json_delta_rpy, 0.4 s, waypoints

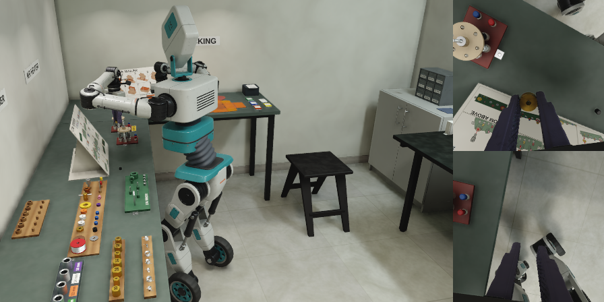R 334 -182 182, 0 0 -100, -71 -71 0, 26. L 443 83 188, -1 0 -100, -97 24 1, 25. Base. Camera -1047 1640 899, 43 -81 -39, -88 -47 1

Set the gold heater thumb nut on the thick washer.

{"right": {"position": {"x": 0.1, "y": -0.1, "z": 0.3}, "rotation": {"roll": 0.1, "pitch": 0.0, "yaw": 0.0}}, "left": {"position": {"x": 82.9, "y": -128.2, "z": 6.2}, "rotation": {"roll": -0.1, "pitch": -0.4, "yaw": 27.6}, "grip": 0.15}}
